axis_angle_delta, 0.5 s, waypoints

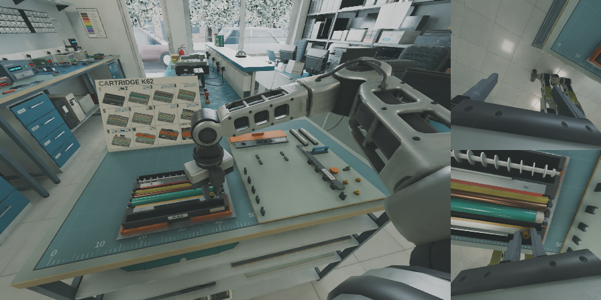R 391 -122 64, 0 0 -100, 15 -99 0, 20. L 333 391 220, 0 0 -100, 0 -100 0, 110. Base. Head -25 37. Camera 119 -37 428, 72 -34 -60, -42 -91 0

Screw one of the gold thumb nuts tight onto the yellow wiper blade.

right position: 0.0 0.0 -0.1; rotation: -0.01 0.00 1.00 59.3
left position: 0.0 0.0 0.0
base: 0.0 0.0 0.0
